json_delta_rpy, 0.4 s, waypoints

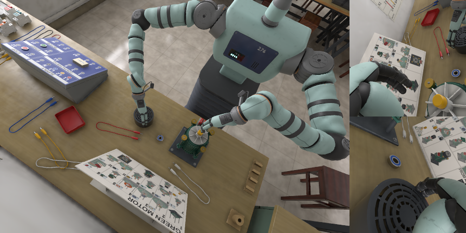R 422 -301 828, 0 0 -100, 71 70 0, 81, tips 13 -14 101, 18 100 96, 3 99 100. L 413 25 1076, -1 1 -100, -71 71 1, 56, tips 13 -6 105, 20 -75 105, 5 -74 105. Base. Camera 748 -48 1659, -45 -11 -89, -51 85 15

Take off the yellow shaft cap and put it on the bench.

{"right": {"position": {"x": -0.1, "y": -0.5, "z": -1.5}, "rotation": {"roll": -0.2, "pitch": 0.1, "yaw": 0.1}, "thumb": {"thumb_x": -2.0, "thumb_y": 31.0, "thumb_z": 4.0}, "index": {"index_x": -1.5, "index_y": -21.8, "index_z": 6.1}, "middle": {"middle_x": 1.0, "middle_y": -25.0, "middle_z": 4.0}}, "left": {"position": {"x": 4.7, "y": -25.5, "z": -50.3}, "rotation": {"roll": -0.4, "pitch": -0.3, "yaw": 0.0}, "grip": 0.77, "thumb": {"thumb_x": 0.0, "thumb_y": 4.3, "thumb_z": -0.5}, "index": {"index_x": 0.0, "index_y": -2.0, "index_z": 0.0}, "middle": {"middle_x": 0.0, "middle_y": -2.0, "middle_z": 0.2}}}
